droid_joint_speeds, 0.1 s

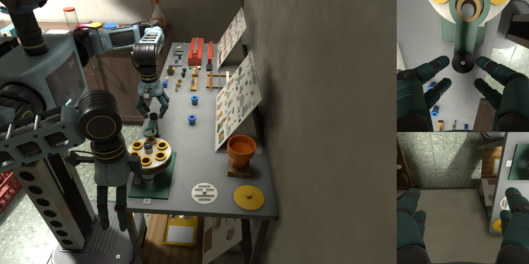R joints -15 107 30 105 -70 100 114, 404 -401 1147, 0 0 -100, 0 100 0, 112, tips 19 -66 131, 19 66 131, -19 66 131, -19 -66 131. L joints 93 26 -82 111 -85 98 -90, 381 31 1066, 1 0 -100, -100 -6 -1, 36, tips 18 26 131, 19 -26 131, -19 -25 131, -19 25 131. Torso joints 737. Base. Camera 588 -749 1631, -5 77 -64, 100 6 0

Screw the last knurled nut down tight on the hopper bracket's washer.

[0.00, 0.00, 0.00, 0.00, 0.00, 0.00, 0.00, 0.00, 0.000, 0.000, 0.000, 0.000, 0.000, 0.000, 0.000, 0.000, 0.000, 0.000, 0.000, 0.000, 0.06, -0.09, -0.04, 0.03, 0.07, -0.02, 2.17, 0.68, 0.000, 0.000, 0.000, 0.000, 0.000, 0.000, 0.000, 0.000, 0.000, 0.000, 0.000, 0.000, 0.000, 0.000, 0.000, 0.00]
